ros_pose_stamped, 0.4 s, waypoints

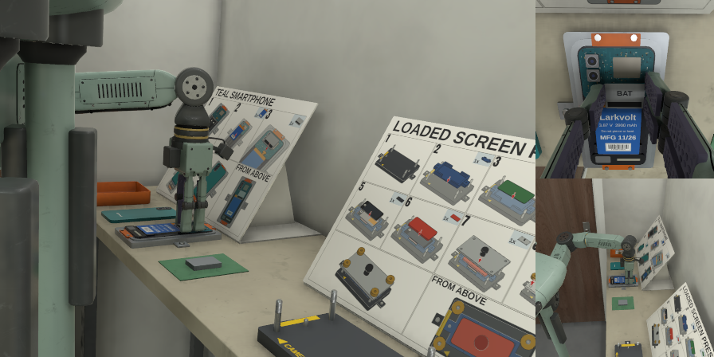R 608 -281 35, 0 0 -100, -92 -40 0, 39. Base. Camera -461 -249 333, 97 -16 -19, -15 -99 8
pose: {position: {x: 0.6084, y: -0.2809, z: 0.0351}, orientation: {x: 0.835, y: -0.550, z: 0.001, w: 0.001}}
gripper: {position: 0.0385}
base: {forward: 0.0000, left: 0.0000, turn_left: 0.000}

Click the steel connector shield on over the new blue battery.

pose: {position: {x: 0.6080, y: -0.2811, z: 0.0379}, orientation: {x: 0.835, y: -0.550, z: 0.001, w: 0.001}}
gripper: {position: 0.0535}
base: {forward: -0.0002, left: 0.0000, turn_left: 0.000}
